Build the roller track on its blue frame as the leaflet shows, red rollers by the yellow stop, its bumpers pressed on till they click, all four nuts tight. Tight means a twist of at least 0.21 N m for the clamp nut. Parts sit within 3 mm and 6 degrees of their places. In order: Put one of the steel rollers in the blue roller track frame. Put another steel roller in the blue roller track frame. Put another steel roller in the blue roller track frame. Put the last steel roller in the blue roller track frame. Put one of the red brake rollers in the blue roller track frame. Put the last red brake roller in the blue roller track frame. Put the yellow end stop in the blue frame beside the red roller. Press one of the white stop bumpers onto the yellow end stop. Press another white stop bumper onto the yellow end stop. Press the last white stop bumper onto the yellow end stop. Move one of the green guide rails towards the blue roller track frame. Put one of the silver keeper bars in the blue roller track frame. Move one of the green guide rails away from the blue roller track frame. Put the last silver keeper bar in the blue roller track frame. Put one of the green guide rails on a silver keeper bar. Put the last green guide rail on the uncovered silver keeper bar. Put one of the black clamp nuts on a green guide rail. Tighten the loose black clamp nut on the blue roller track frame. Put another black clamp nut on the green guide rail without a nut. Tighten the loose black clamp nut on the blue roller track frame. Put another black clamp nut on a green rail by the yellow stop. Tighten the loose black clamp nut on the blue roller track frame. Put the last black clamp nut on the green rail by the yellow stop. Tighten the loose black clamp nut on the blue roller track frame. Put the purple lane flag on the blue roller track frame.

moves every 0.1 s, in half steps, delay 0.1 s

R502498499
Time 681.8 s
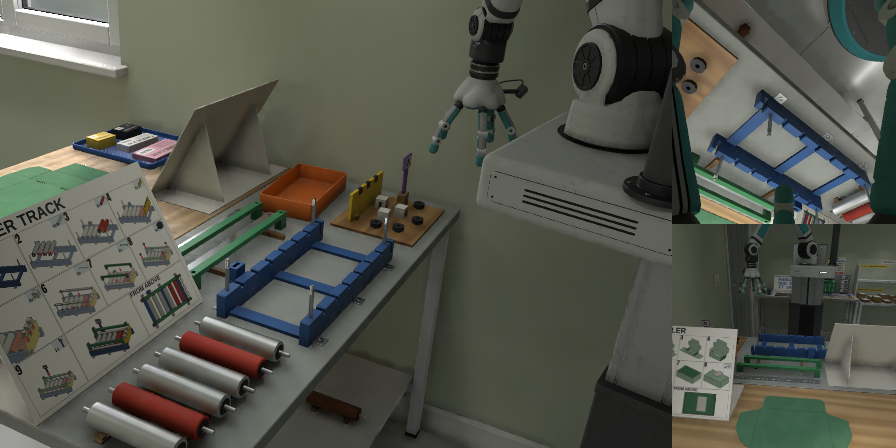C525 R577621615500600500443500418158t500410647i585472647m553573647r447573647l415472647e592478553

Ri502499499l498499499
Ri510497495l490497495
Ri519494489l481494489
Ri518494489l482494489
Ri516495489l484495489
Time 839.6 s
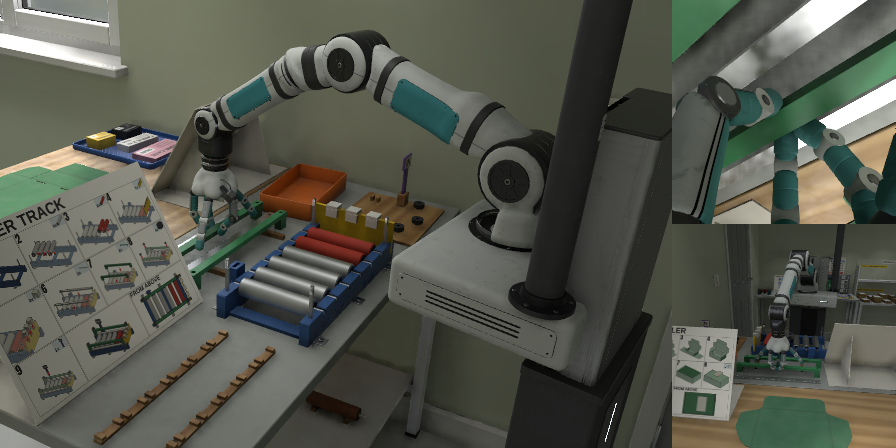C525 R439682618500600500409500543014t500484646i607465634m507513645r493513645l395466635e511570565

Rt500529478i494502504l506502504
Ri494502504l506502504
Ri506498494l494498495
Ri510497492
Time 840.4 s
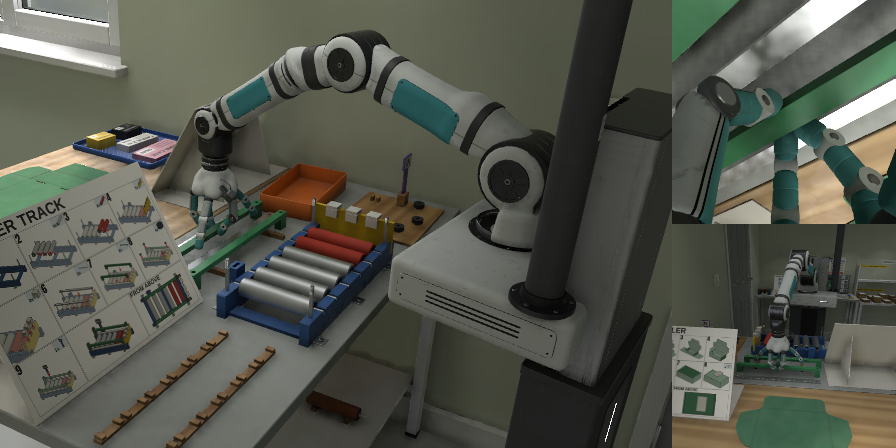C525 R439682618500600500409500543014t500484645i610464630m507513645r493513645l391465632e511570565

hold
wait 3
R502486499
R502472499
R503456500
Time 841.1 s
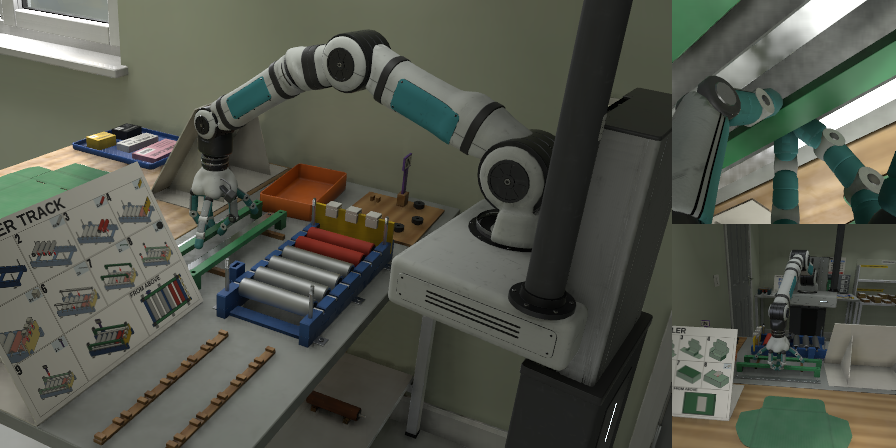C525 R439682618500600500409500543014t500484645i612464629m507513645r493513645l389464630e512569564

R510444497
R530436486
R554434475
R574452465
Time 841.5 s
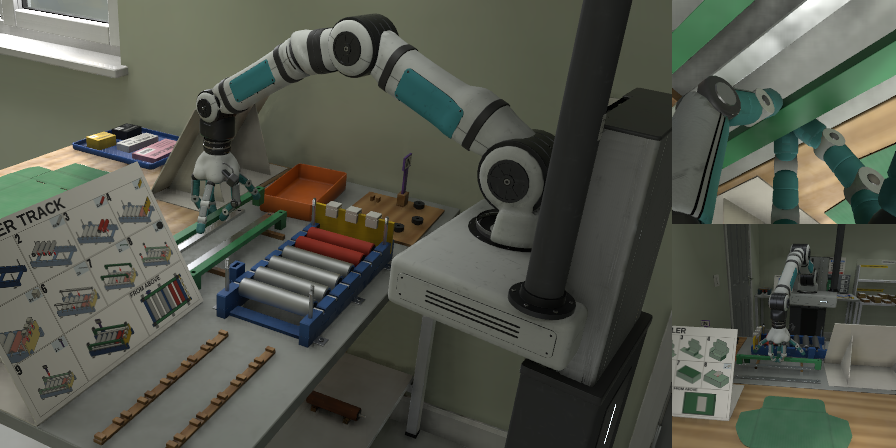C525 R441671616500600500409500543014t500484645i612464629m507513645r493513645l389464630e515560562

R586478458
R591508457
R584528462
R563548470
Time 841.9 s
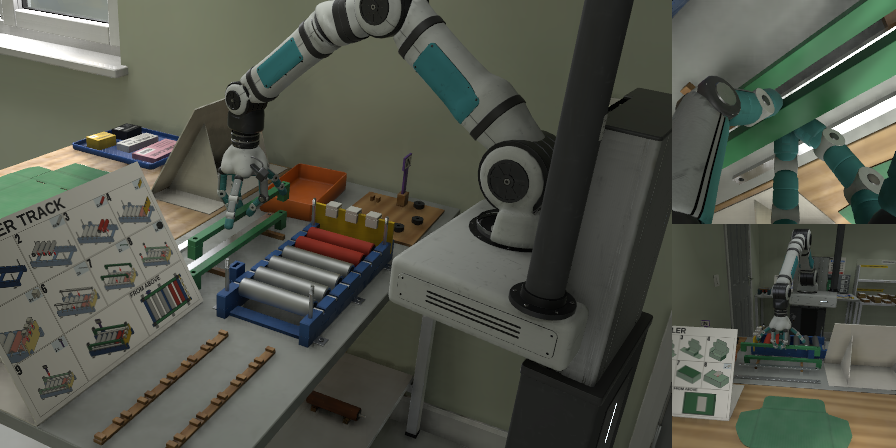C525 R456665609499600500409499542014t500484645i612464629m507513645r493513645l389464630e524543557

R539558482
R518550491
R508532497
R503512500
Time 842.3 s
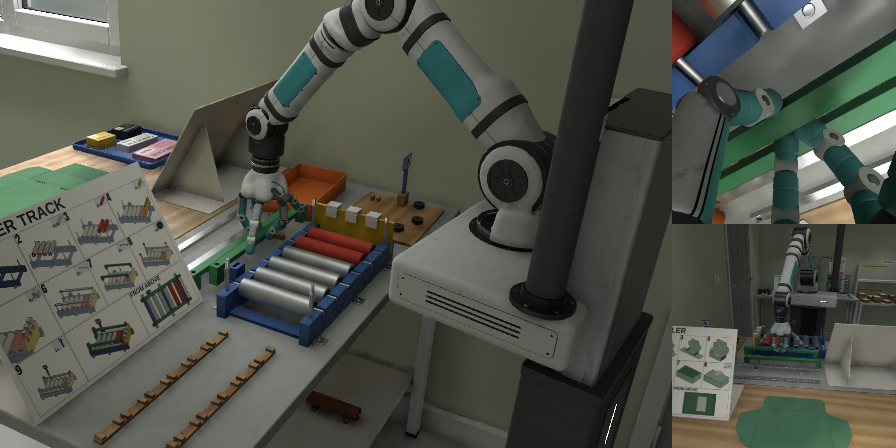C525 R468677604500600500410500543014t500484645i612464629m507513645r493513645l389464630e525542558

R504502499
hold
hold
hold
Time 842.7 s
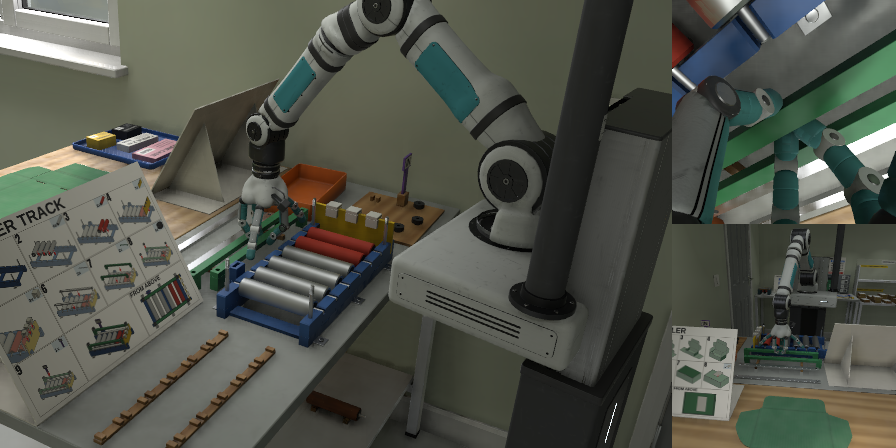C525 R468679604500600500409500543014t500484645i612464629m507513645r493513645l389464630e525543559

R501504502499500498500
R501512502
R503514500499500498500
R502512499
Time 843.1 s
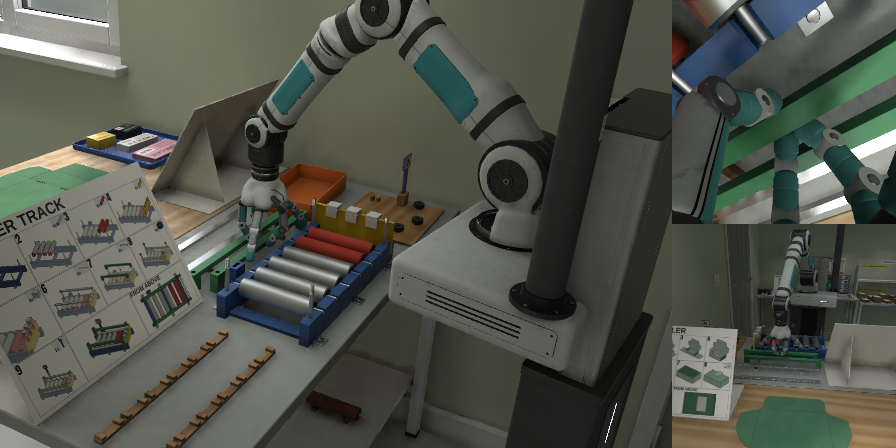C525 R468681604501600499409501543014t500484645i612464629m507513645r493513645l389464630e524545559

R502506499
hold
hold
R503498500t500523485m491483488r509483488
R503498500500498500500t500508496m497494497r503494497
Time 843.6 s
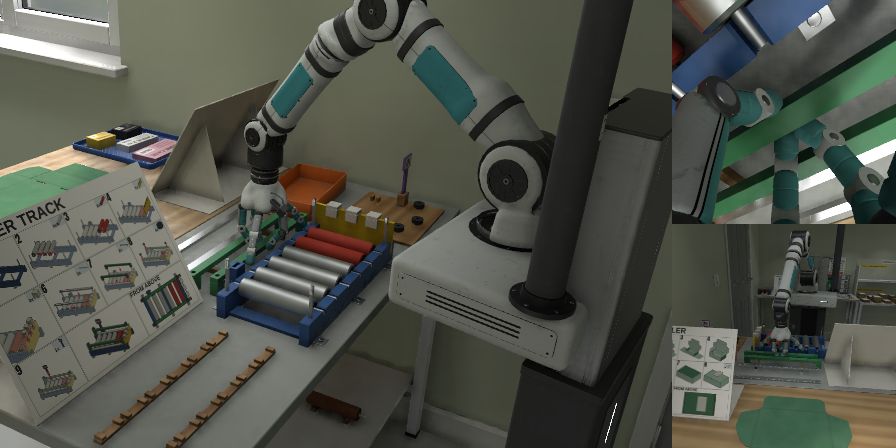C525 R468682604501600499409501543014t500484645i612464629m507513645r493513645l389464630e523546560

R503498500500500500500t500499500m500501500r500501500l500499500
Rl501500500
Rt500500499m500500499r500500499l500501500
R502496499t500500499m501500499r499500499l500501500
R502486499t500498499m502502499r498502499
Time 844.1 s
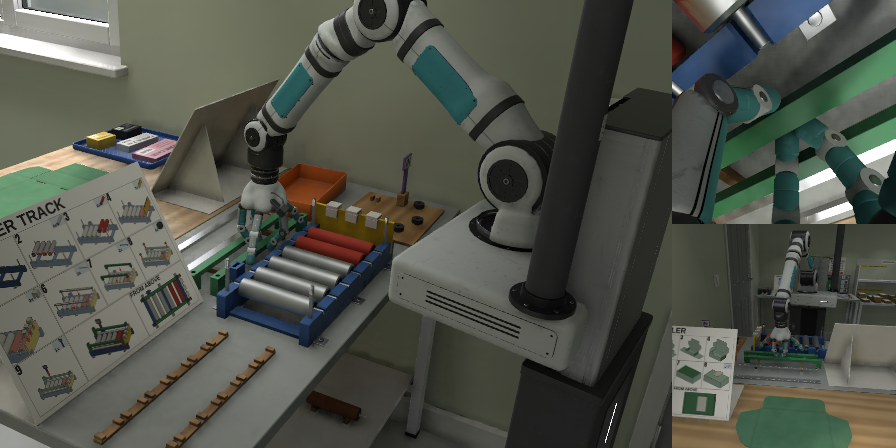C525 R468682604501600499409501542018t500482646i612464629m508515646r492515646l391465631e523546560

R500472500t500497500r498502500l499499499
R488458507m502502500r498502500
R470452516m502502501r498502501l498499499
R435464534m502501501r497502501l499500500
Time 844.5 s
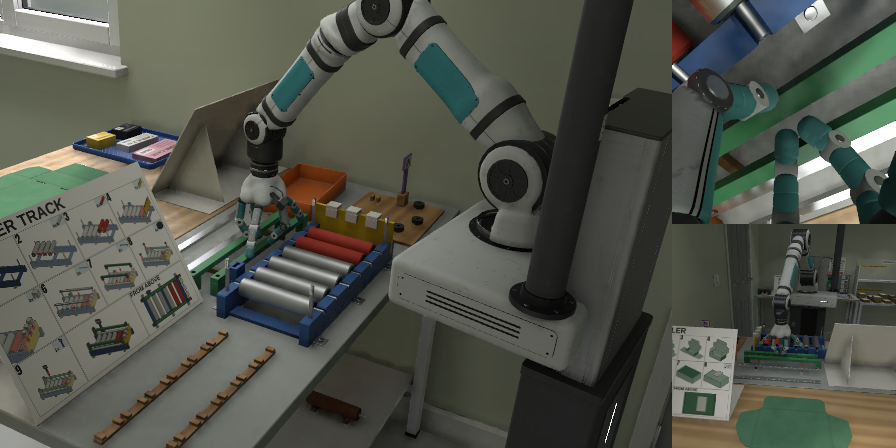C525 R467677604501600499409501543023t500479646i612464629m510516645r490517645l391465631e524544559

R406484546500498500500t500499501m502501501
R397496550i501500500m502501501l499500500
R404498550501500502500
R417498543502500503500i500500501r499500500l498499499
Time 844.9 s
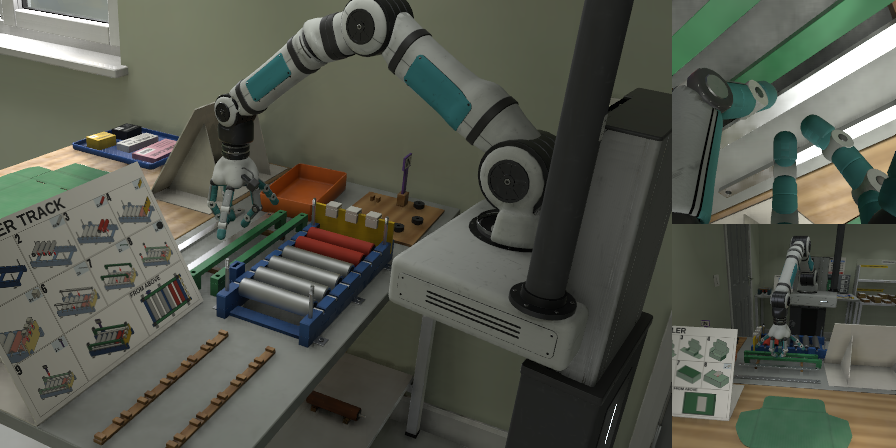C525 R449672613502600499409502542027t500478647i612464629m512518646r488518646l389464630e517555562

R429498536i500500501
R438500531m501500500
R453506524
R471510515i501499499
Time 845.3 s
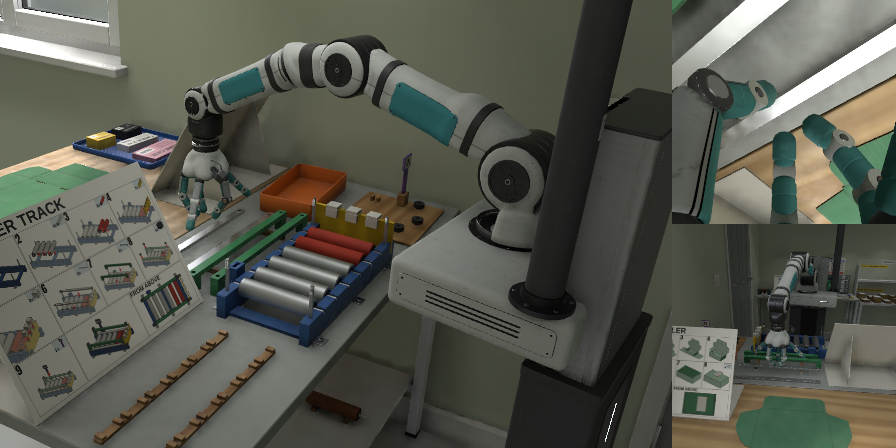C525 R432673621501600500409501542028t500478647i612464630m513518646r487518646l387464629e510575565

R488506507
hold
R501498502
hold
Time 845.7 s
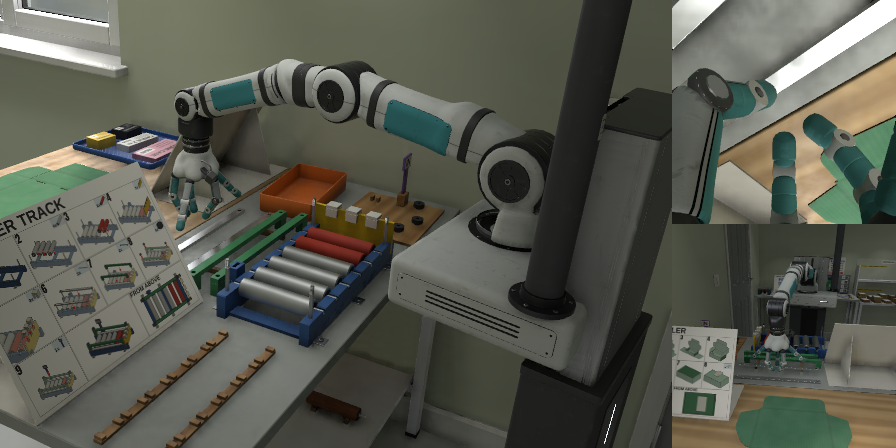C525 R428674623501600500409501542029t500478647i613463629m513518646r487518646l388464630e508584566

hold
Rt500499500
Rt500493503m504506503r496506503
Rt500473506m516522506r484522506
Rt500450505m529540505r472539505
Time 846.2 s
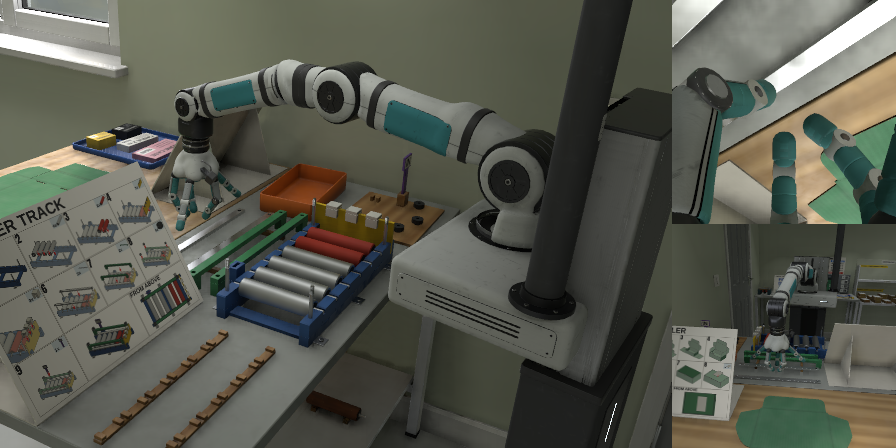C525 R428674623500600500409500542029t500477647i613463629m513518646r487518646l388464630e508584566

Rt500445498m533545499r469543499
Rt500460494m526536494r473536494
Rt500477494
Rt500489496
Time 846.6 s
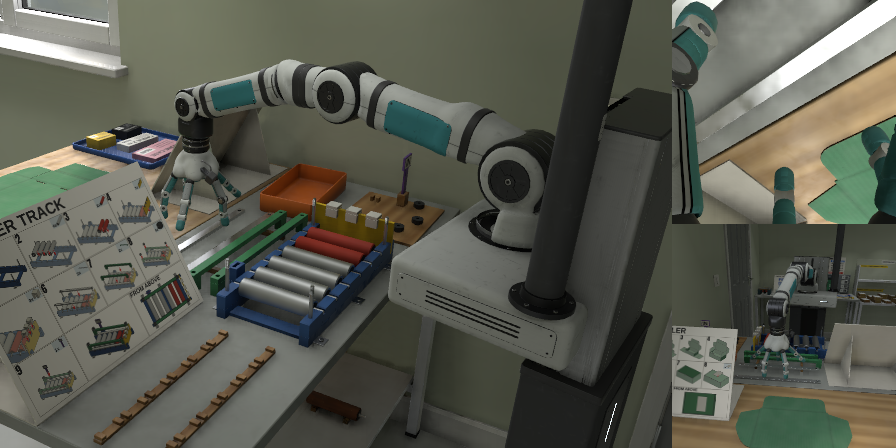C525 R428674623500600500409500542142t500419650i613463629m546564651r455562650l388464630e508584566

Rt500495498
Rt500503500m500500499r501500500
Rt500511500m498497500r503496500
Rt500514500m496494500r505494500
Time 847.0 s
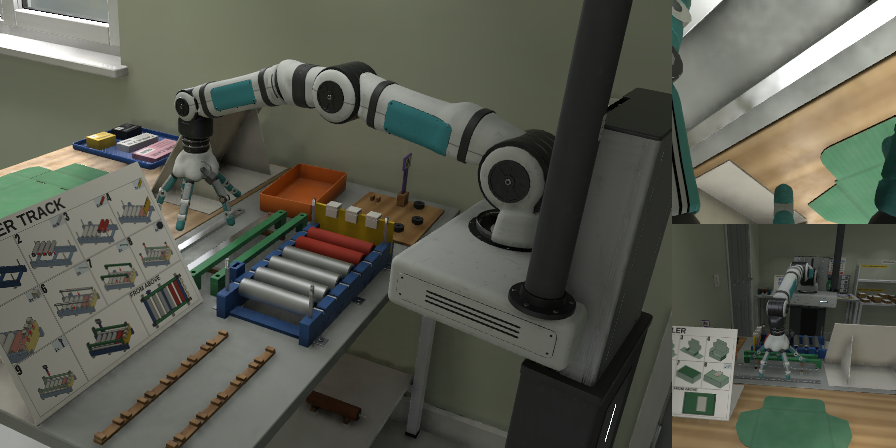C525 R428674623500600500409500542158t500409646i613463629m552572647r447572647l388464630e508584566

R502500499t500511500m494492500r506492500
Rt500508500m494492500r506492500
Rt500506500m494491500r506491500
R504496499m494491500r506491500
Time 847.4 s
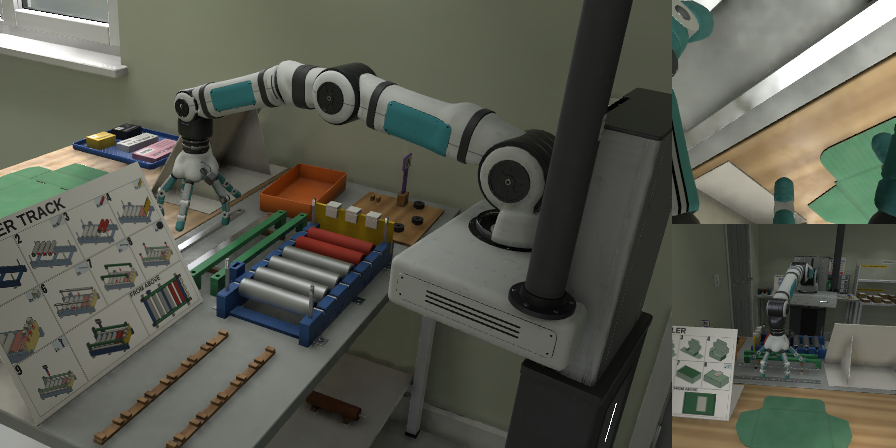C525 R428675623500600500409500542139t500424647i613463629m546563647r454563647l388464630e508585566

Rt500504500m493491500r506491500
Rt500505500m493491500r507491500
Rt500507500m493491500r507491500
Rt500507500m493491500r507491500
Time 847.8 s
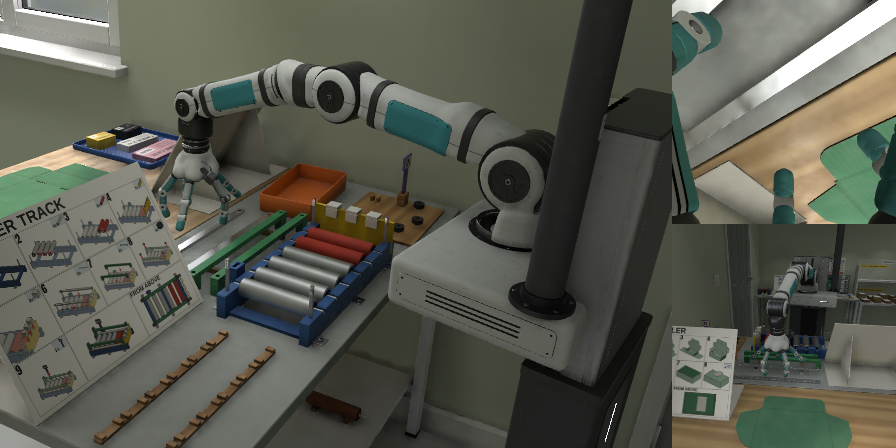C525 R428674623500600500409500542117t500430647i613463629m539553647r461553647l388464630e508584566

R503498500t500508500m493491500r507491500
Rt500508500m493491500r507491500
Rt500508500m493490499r507490499
Rt500508500m493490495r507490495
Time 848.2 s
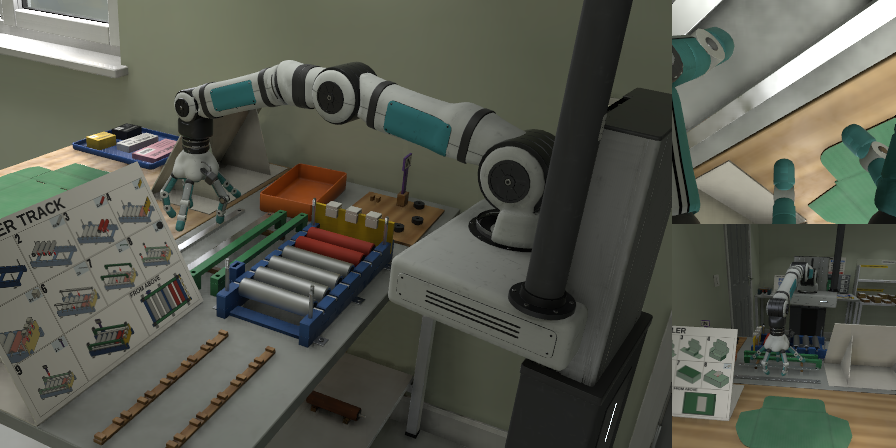C525 R428675623500600500409500542094t500440647i613463629m531542647r470542647l388464630e508584566

Rt500509500m493490491r507490491
Rt500510500m494491489r506491489
Rt500511497m494492490r506492490
Rt500511493m494492494r506492494
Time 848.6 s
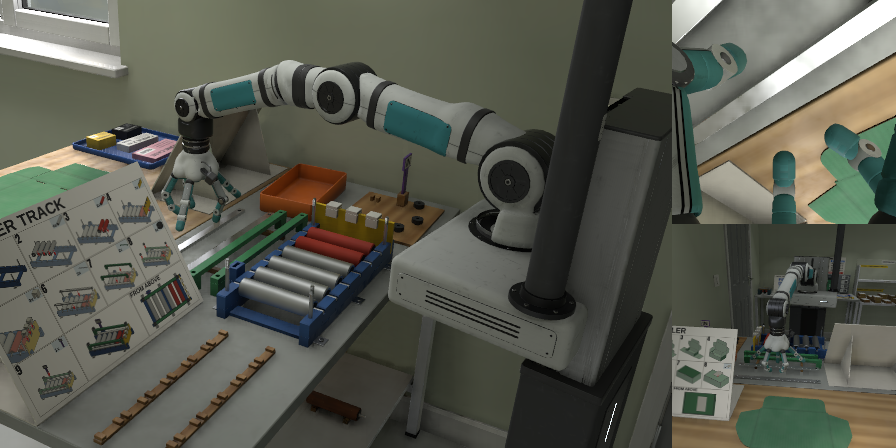C525 R428675623500600500409500542069t500449647i613463629m523531641r478531641l388464630e508584566

Rt500511489m497497497r502497497
Rt500511489m498497499r502497499
Rt500511492m498497499r502497499
Rt500510496m498497500r502497500
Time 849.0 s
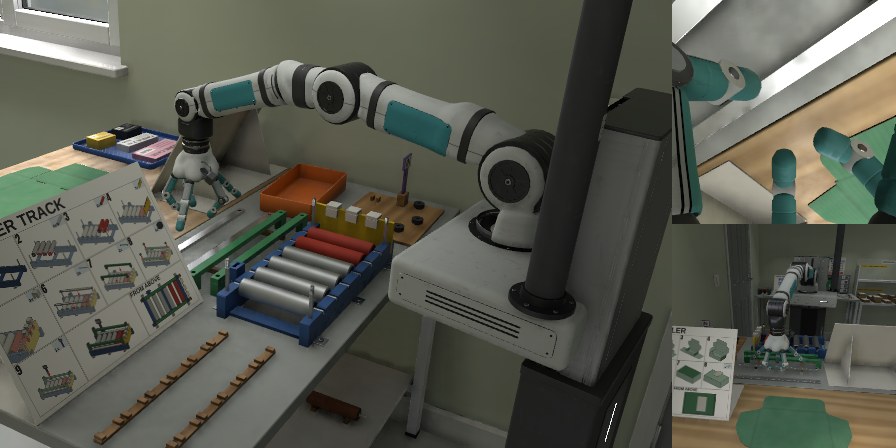C525 R428675623500600500409500542046t500465636i613463629m517523633r483523633l388464630e508584566

Rt500501501i499501501m498497498r502497498l500500499
Rt500494502m500500501r500500501l499500499
Rt500497499m500499500r501499500
Rt500503498i501500499r500500501
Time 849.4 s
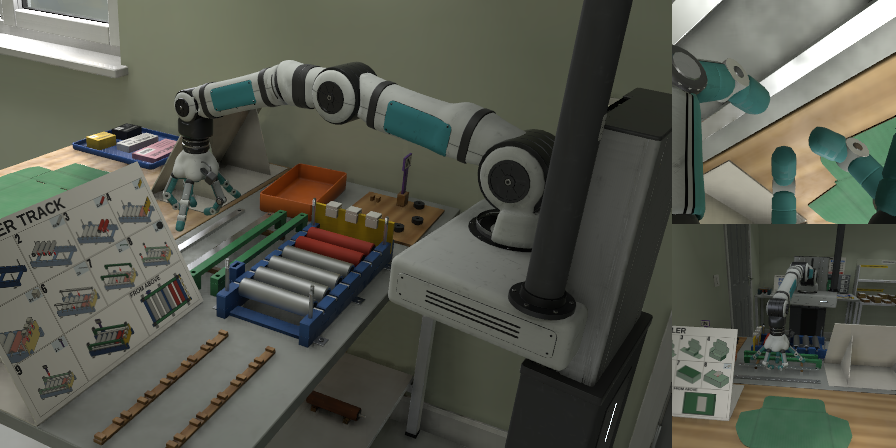C525 R428675623500600500409500542038t500470634i612464630m515521632r485520632l390464631e508584566

R504500499t500504498
R504502499t500503500
R503506500t500502499m499499499r501499499l498499498
R503508500t500508496i496501503m495494496r505494496l501500500
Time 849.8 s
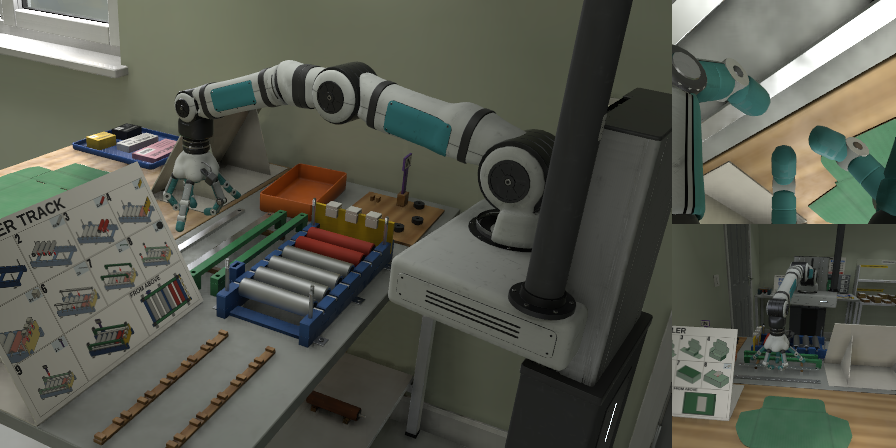C525 R428675623500600500409500542036t500472632i613464629m515520632r485520633l389464631e508584566

R502508499t500502500i500499500m499500500r500499500l498499498
R502508499t500503499i499500501m498498499r502498499l499500499
R504512499t500498502i502499499m502503502r498503502l496499496
R504512499
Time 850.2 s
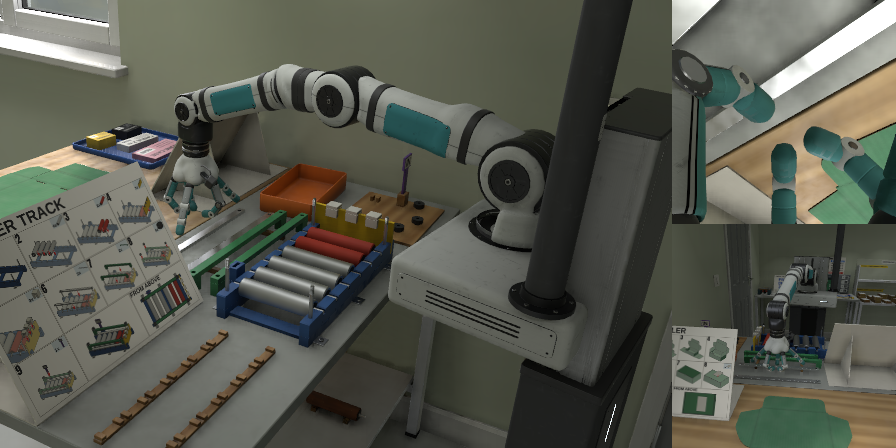C525 R428677623500600500409500542028t500477631i612464630m513518631r487518631l390464632e508586566

R504512499l497499497
R502512499t500499501m501501501l498499498
R503514500
R504512499l497499497
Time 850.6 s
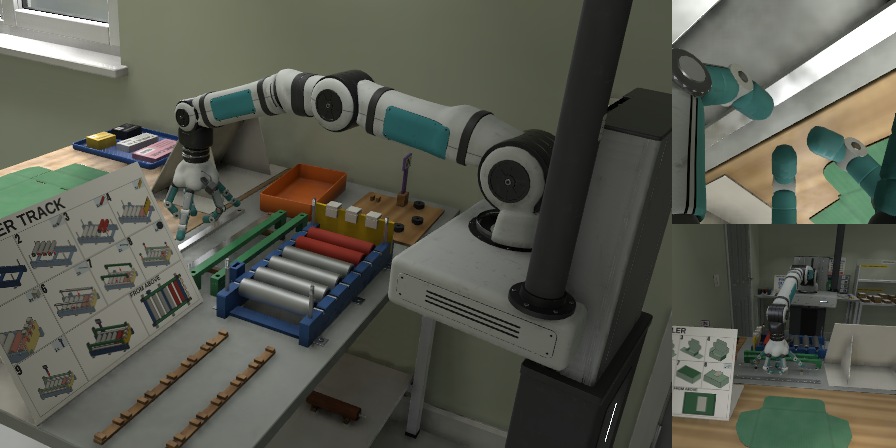C525 R428680623500600500409500542033t500475632i612464630m514520632r486520632l390464632e507588566

R504512499
R502510499
R502510499
R503508500
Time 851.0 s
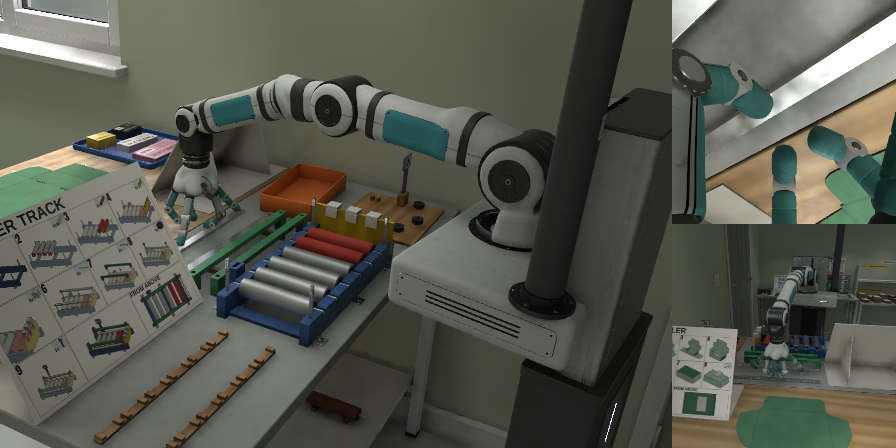C525 R428684623500600500409500542033t500475633i611464631m514520632r486520632l389464631e507591566

R504506499500498500500
R504504499
R504502499
R503502500
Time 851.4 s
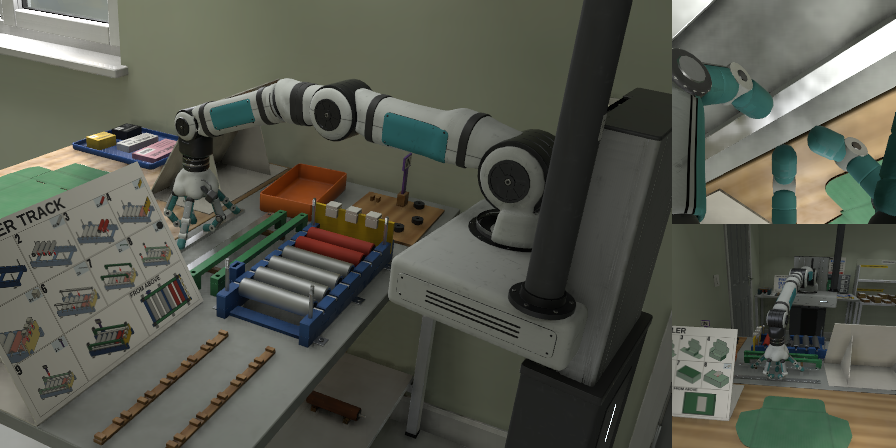C525 R428685623500600500409501541033t500475633i611464631m514520632r486520632l389464631e507592566

hold
hold
hold
hold
hold
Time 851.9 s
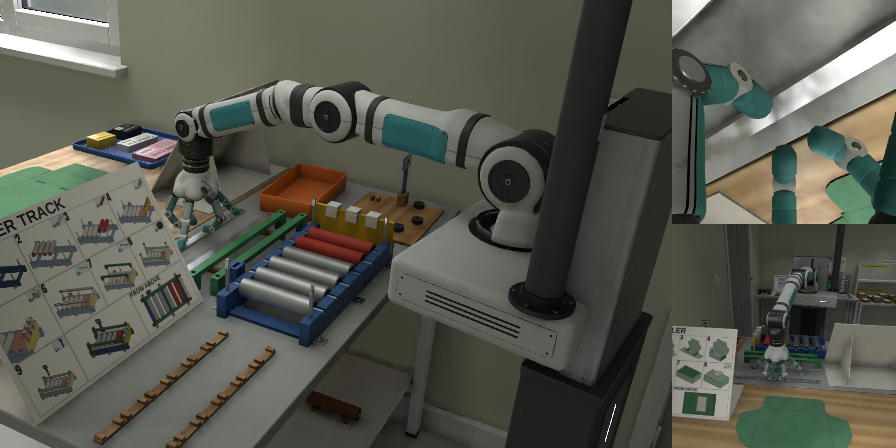C525 R428686623500600500409500541033t500475633i611464631m514520632r486520632l389464631e507593566

R503504498
R505512496
R505520496
R504520499
R503518500501502502500
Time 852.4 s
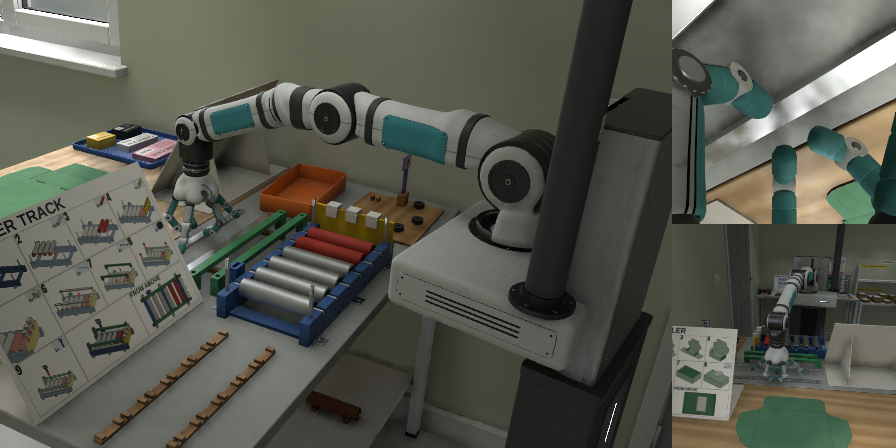C525 R428688623501600500409501541033t500475633i611464631m514520632r486520632l389464631e507595566

R503516500
R504508499
hold
hold
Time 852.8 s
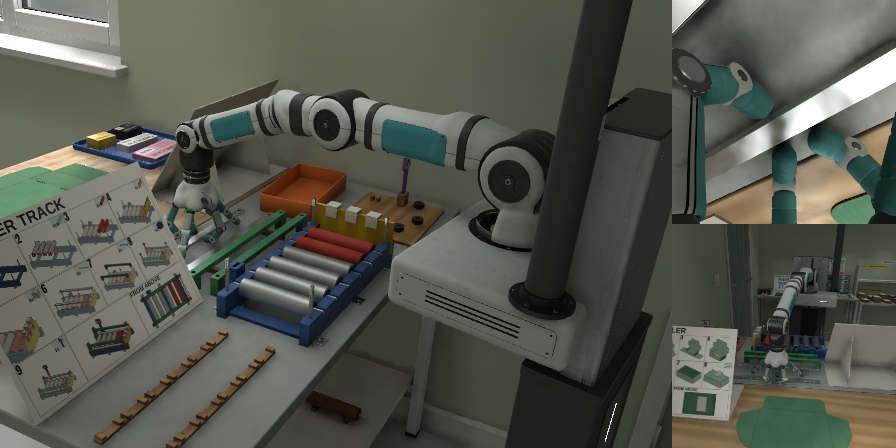C525 R428692623500600500409500542033t500475633i611464631m514520632r486520632l389464631e507597566

hold
Rt500502500m499499500r501499500l498499498
Rt500505500m497496500r503496500
Rt500505500
Rt500505500m497496500r503496500
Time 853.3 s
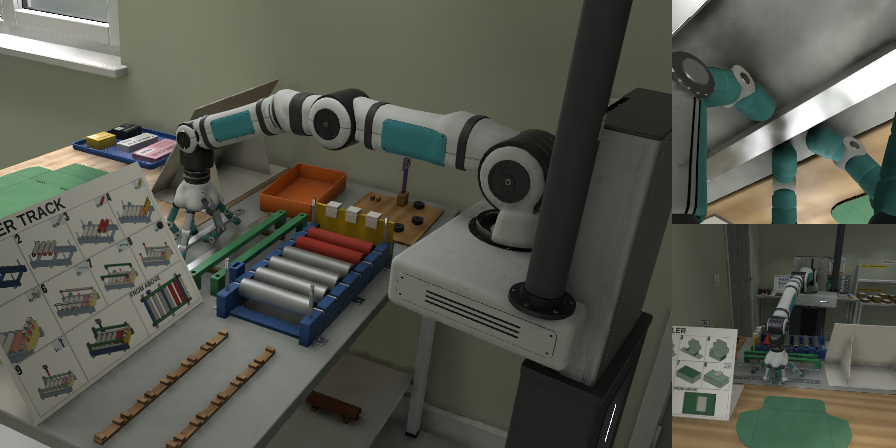C525 R428692623500600500409500542031t500477633i611464631m514519633r487519632l388464630e507597566

Rt500505500m497496500r503496500
Rt500505500m497496500r503496500
Rt500502500m497496500r503496500
Rt500501498i501500499m499499498r500499498
Rt500503497i498501501m499497497r501497497l503501502
